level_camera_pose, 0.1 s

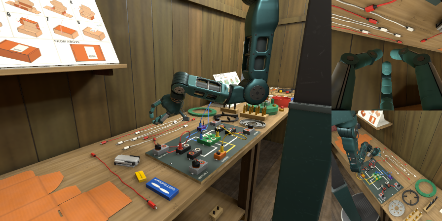R -58 258 800, -67 66 32, -64 -31 -70, 18, tips 0 -18 153, 14 8 153, -15 9 153. Base. Camera 396, -1 27 96, 100 3 0
R486565450433566532436469430018t500500500i500500500m500500500 B500500500

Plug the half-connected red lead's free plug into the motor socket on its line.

R483568452442576530444489418018i500501500
